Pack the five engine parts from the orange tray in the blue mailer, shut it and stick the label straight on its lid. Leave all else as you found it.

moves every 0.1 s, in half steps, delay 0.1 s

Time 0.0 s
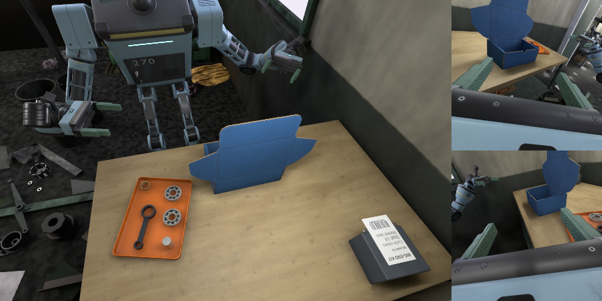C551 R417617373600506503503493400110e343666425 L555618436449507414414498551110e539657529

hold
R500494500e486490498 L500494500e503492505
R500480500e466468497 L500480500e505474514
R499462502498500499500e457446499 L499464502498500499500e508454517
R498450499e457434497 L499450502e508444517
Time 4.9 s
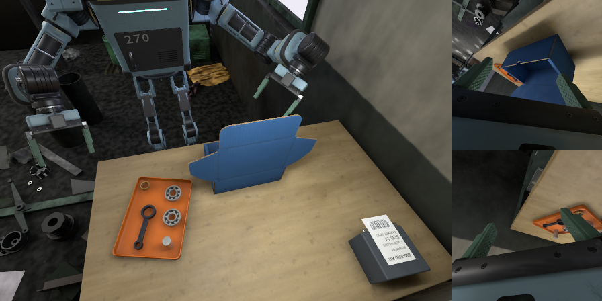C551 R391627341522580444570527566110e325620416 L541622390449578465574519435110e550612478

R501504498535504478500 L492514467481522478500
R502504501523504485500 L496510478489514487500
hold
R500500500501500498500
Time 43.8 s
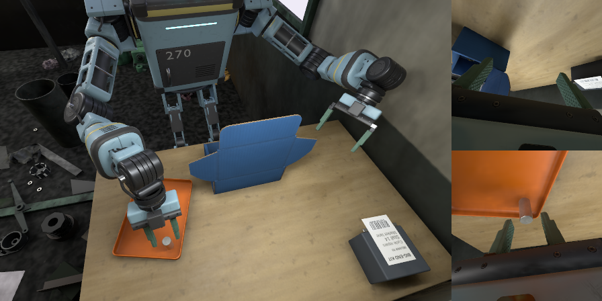C551 R466646290514591460594500533047e405607367 L589625359457581461568500426110e593611448

R501526496
R501514498
hold
hold
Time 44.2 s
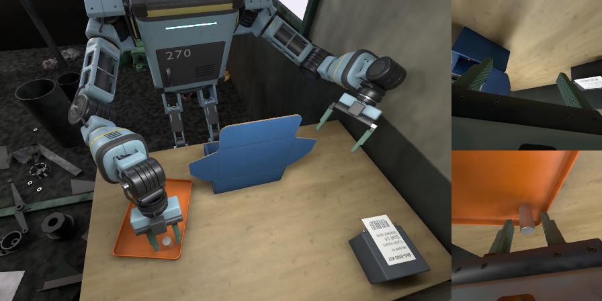C551 R466650289515591460594499533047e406609368 L589625359457581461568500426110e593611448

hold
R500500500500500500464
hold
hold
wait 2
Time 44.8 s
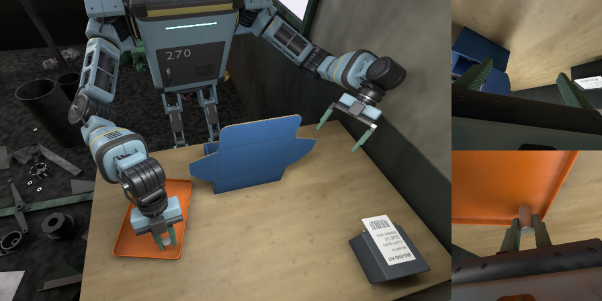C551 R466650289515591460594499533022e406609368 L589625359457581461568500426110e594611448

hold
R499486504
R496462514e481486495
R489446534
R474454565500498500500
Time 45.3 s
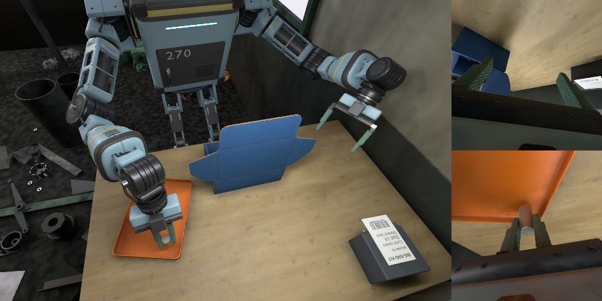C551 R466647290515591460594500533022e404608368 L589625359457581461568500426110e594611448

R473462586
R486460596
R506456599500500500500
R523456598500502500500
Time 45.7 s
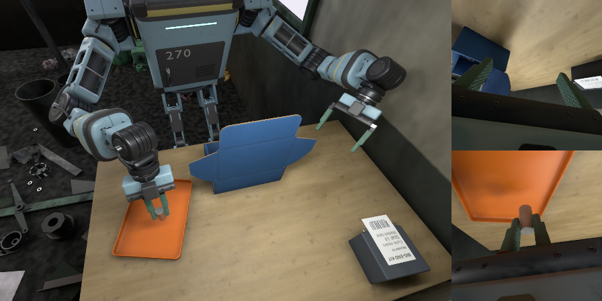C551 R461636310515590460594500534022e389611371 L589624359457581461567500426110e593611448

R540456590500504500500e514498495
R557460582500504500500e539494488
R574466572500504500500e559484483
R588474559500504500500e566464477
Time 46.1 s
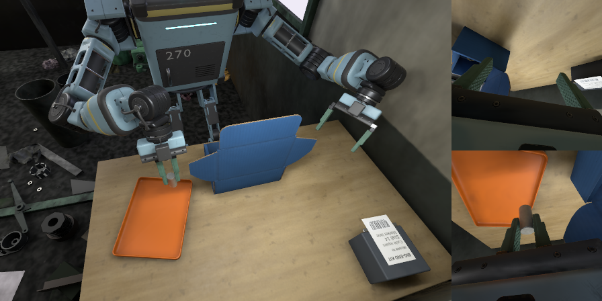C551 R468628327514590459595500532022e393610370 L589625359457581461568500426110e594611448

R598480545500504500500e577454475
R603488534500504500500e591470485
R607492527501504498500e602484499
R606496521501506498500e604486507
